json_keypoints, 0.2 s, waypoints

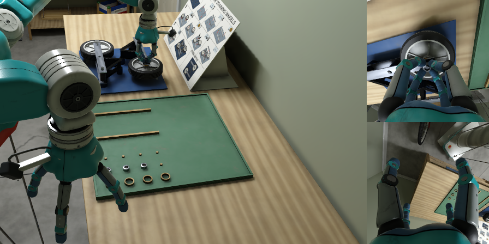R 460 -210 1174, -1 0 -100, -7 100 0, 126, tips 0 -73 123, 72 0 123, 0 72 123, -72 0 123. L 341 663 940, -1 0 -100, 84 -54 -1, 12, tips 0 11 123, 14 0 122, 0 -14 123, -13 0 123. Base. Camera 666 -617 1677, -10 79 -61, 98 19 9
{"right": {"points": [461.0, -210.0, 1294.4, 465.4, -283.2, 1174.5, 455.2, -137.5, 1174.2], "thumb": [0.0, -72.6, 123.2], "index": [72.4, 0.0, 123.3], "middle": [0.0, 72.4, 123.3], "ring": [-72.4, 0.0, 123.3]}, "left": {"points": [342.6, 663.7, 1060.4, 354.8, 654.8, 940.3, 327.9, 671.9, 940.5], "thumb": [0.0, 10.8, 123.0], "index": [14.2, 0.0, 122.5], "middle": [0.0, -14.4, 123.1], "ring": [-12.9, 0.0, 122.7]}, "base": [0.0, 0.0, 0.000]}

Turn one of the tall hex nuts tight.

{"right": {"points": [460.9, -210.1, 1294.4, 465.3, -283.3, 1174.6, 455.1, -137.6, 1174.3]}, "left": {"points": [341.7, 664.1, 1060.1, 346.0, 655.0, 940.1, 336.4, 672.5, 940.1], "thumb": [0.0, 0.7, 116.9], "index": [-0.4, 0.0, 114.4], "middle": [0.0, 1.5, 114.6], "ring": [1.8, 0.0, 114.7]}, "base": [0.0, 0.1, 0.000]}
